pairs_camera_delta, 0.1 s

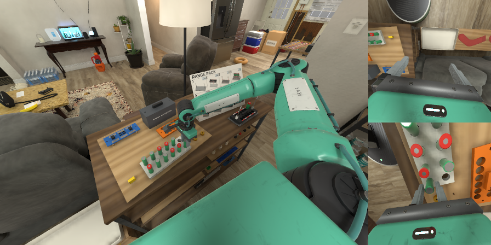R 8 100 653, 0 71 70, -59 -57 57, 30. L -472 115 212, 0 71 71, -89 33 -33, 110. Base. Head -28 45. Camera 599, 0 -71 -71

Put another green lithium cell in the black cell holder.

R: position x=+0 y=-1 z=+0 rotation rx=+0.0 ry=-0.1 rz=+0.1 grip=-20 | L: position x=+0 y=+0 z=+0 | head pan=+0.1 tilt=+0.0
